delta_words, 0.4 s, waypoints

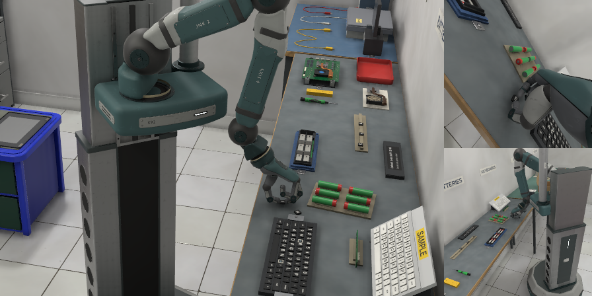R 200 919 1420, 1 98 -18, 100 -1 1, 4, tips 18 33 106, 18 59 108, 7 44 65. Base. Camera 922, 2 47 88, 100 -4 0

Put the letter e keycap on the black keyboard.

R right 1 up 17 near 9 cw 1 tipleft 1 close 3t500502499i500497499m500500500 B500500500
